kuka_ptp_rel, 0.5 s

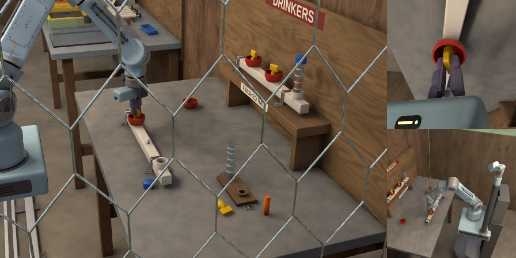R joints -43 38 -40 116 27 46 33, 498 102 89, 0 0 -100, 93 38 0, 9. Torso joints 496. Base. Camera 151 -1421 787, 30 84 -44, 94 -33 1

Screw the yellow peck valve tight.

PTP_REL {A1 -9.34, A2 8.24, A3 -16.26, A4 -0.18, A5 10.63, A6 11.39, A7 40.29}
GRIP(5.6)
